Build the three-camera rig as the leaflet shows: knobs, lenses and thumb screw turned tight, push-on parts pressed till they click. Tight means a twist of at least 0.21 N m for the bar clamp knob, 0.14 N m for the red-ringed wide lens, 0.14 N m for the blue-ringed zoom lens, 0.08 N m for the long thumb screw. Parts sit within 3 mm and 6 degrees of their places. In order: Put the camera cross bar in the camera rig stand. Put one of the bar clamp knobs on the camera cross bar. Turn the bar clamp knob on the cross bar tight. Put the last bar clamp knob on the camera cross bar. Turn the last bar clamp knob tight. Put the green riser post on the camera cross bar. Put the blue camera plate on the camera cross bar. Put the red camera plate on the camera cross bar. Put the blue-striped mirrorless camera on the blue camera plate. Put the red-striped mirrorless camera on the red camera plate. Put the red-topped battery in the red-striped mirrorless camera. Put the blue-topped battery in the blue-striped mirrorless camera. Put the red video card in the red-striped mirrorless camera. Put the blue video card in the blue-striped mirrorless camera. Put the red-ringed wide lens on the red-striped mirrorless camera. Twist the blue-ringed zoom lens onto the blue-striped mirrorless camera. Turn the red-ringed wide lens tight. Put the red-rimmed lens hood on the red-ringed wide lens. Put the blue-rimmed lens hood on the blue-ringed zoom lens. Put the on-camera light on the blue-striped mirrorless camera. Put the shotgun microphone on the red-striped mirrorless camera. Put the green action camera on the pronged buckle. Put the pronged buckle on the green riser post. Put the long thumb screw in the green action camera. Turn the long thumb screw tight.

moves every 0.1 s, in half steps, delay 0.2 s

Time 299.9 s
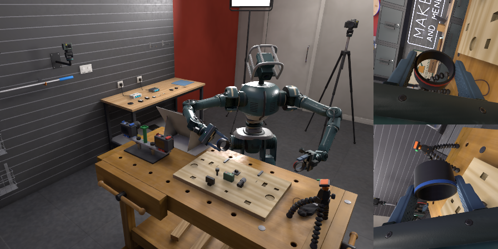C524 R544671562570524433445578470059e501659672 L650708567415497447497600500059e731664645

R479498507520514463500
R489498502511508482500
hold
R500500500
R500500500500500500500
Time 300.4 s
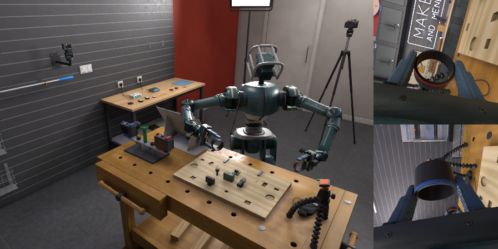C524 R538671563566515427473596495059e499660678 L650708567415497447497600500059e731664645

hold
R500500500
B498497495
B496493487
B493488476
B491483466
B488479458
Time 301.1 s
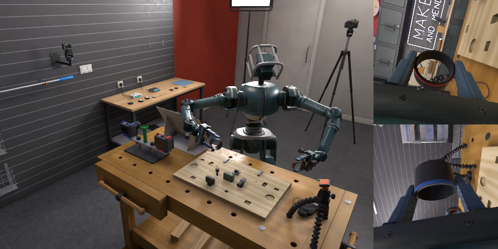C524 R535671565565515426473596496059e497660681 L647708568414497449496600500059e729664644

B486475450
B483472443
B481468436
B480466432
B479465428
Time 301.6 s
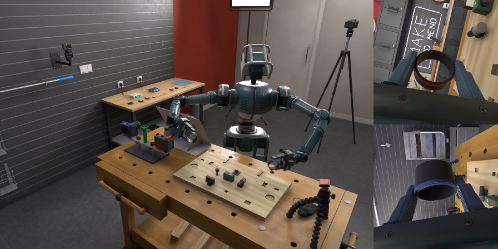C524 R500671589552515416473596500059e481660709 L611708573407497463497600500059e704664635

B478464425
B477463424
B477462424
B477463425
B478465428
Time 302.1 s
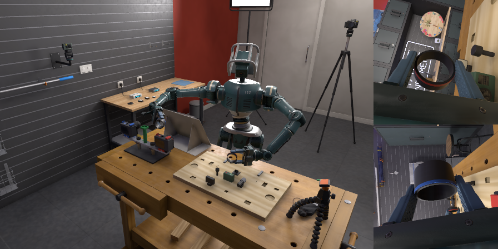C524 R453671639529515405474596507059e466660760 L556708595401497488497600501059e662664631

B480467432
B482470438
B484473445
B486476452
B489480460
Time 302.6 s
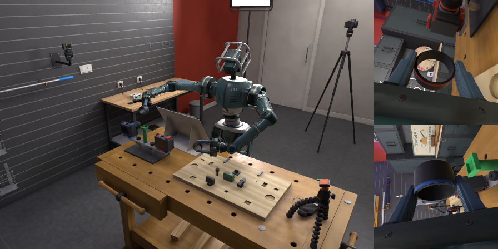C524 R421671698504515401476596513059e464660811 L509708629401497514497600502059e621664637

B491485469
B494490479
B497495489
hold
hold
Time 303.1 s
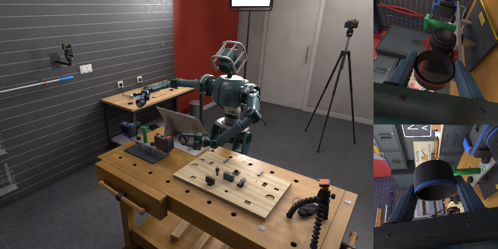C524 R410671731491515401478596516059e468660838 L489708651404497527498600502059e601664644

hold
hold
R500502500 L502500500
R500518498 L517500495
R501540496 L536502490
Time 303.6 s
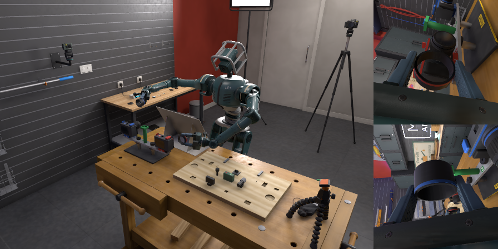C524 R410671732491515402478596516059e469660838 L489708652404497527498600502059e601664644

R501572494 L557502483
R500598490 L568502483e562502492
R500612490 L533504499e539510496
R500614490 L484508524
R498610489 L436508546
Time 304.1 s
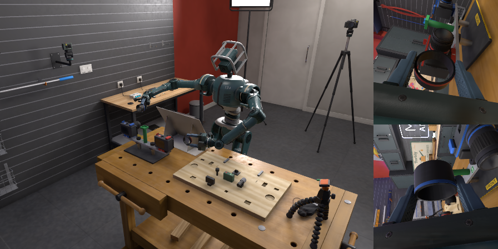C524 R410684731491515402478596516059e468665836 L499708649404497527498600502059e610663643

R496596489 L412506557
R496566487500502500500e495530469 L405508561
R494536487 L407510560
R493514491 L417508549
L433506536
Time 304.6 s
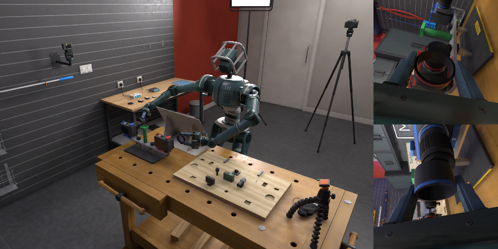C524 R410709728491514401478596516059e467677829 L485710660404497528497600502059e599669645

L461502518
L485502506
hold
L500500498
hold
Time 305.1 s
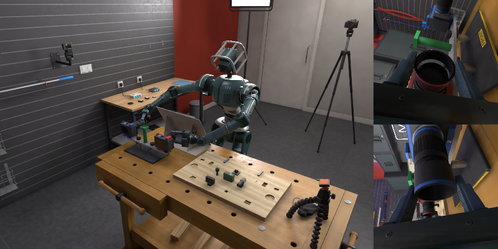C524 R409711727490515402478596517059e467678827 L470711667404497527497600502059e587674650

hold
hold
hold
R500500498 L500500498
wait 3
L500500498
L497502495500502502500
L493502491
L490500488
L492500489
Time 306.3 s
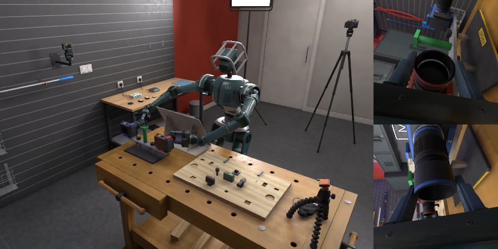C524 R409711726490515402478596517059e467678827 L470711666404497528497600502059e586673650

hold
R498500500 L497500495
hold
hold
hold
L491500492
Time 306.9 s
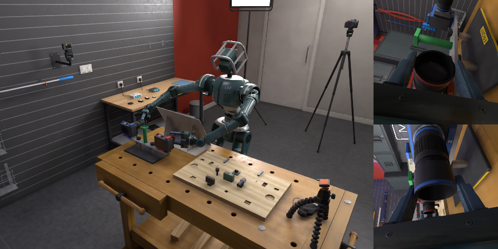C524 R409711726490515402478596517059e467678827 L469711665404496529497600502059e584673651

L485500490
L485500490
hold
L495500495498496498500
L504500501
L504500503
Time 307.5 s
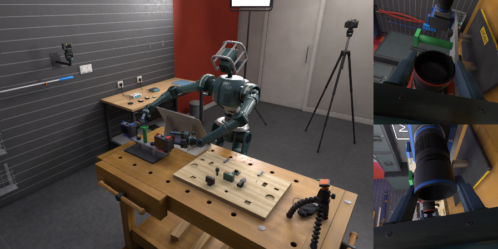C524 R409711727490515402478596516059e467678827 L469711665404496529496600502059e583673652

L504500503
hold
hold
L505500507
L508500511
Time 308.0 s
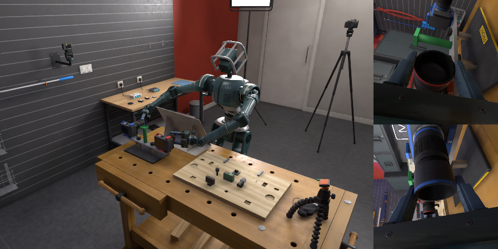C524 R409711726490515402478596517059e467678827 L469711665404497528497600501059e585673651

L509500510
hold
hold
hold
L496500497500502500500
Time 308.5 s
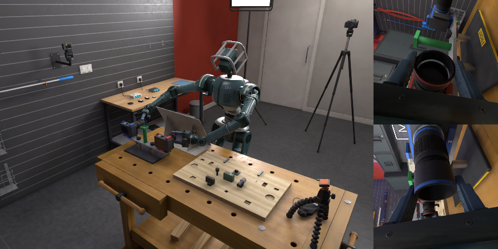C524 R409711726490515402478596517059e467678827 L471711667404497528497600501059e587674650

L493500495
L489500492
L490500488
L492500489
hold
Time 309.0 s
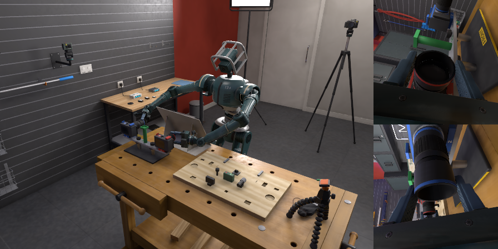C524 R409711726490515402478596517059e467678827 L469711666404497529497600501059e585673651

hold
L489500490
L484500487
L482500487
L484500489
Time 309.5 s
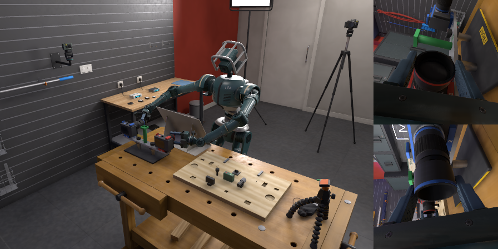C524 R409711727490515402478596516059e467678827 L469711665405497530497600501059e584673651

L494500497
L504500503
L505500505
hold
hold
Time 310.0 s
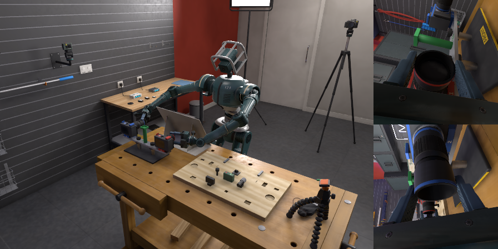C524 R408711726490515402479596517059e467678827 L469711665404496529497600502059e584673651

R502498500
R500498498500498500500
R500498498
hold
hold
hold
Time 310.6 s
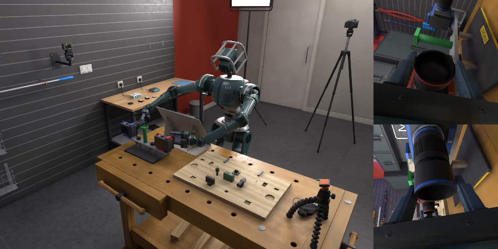C524 R409711726491515402478596516059e467678826 L469711665404496528497600502059e585673651

hold
hold
R504498503
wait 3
R500498500498500500500
R498498498
R495500493
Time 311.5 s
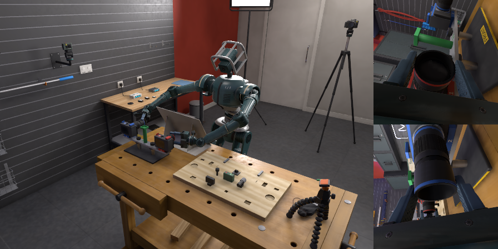C524 R409711726491515402478596517059e467678827 L469711665404496528497600502059e585673651

R492498489
R494498489
R495498495
hold
R498500498500502500500
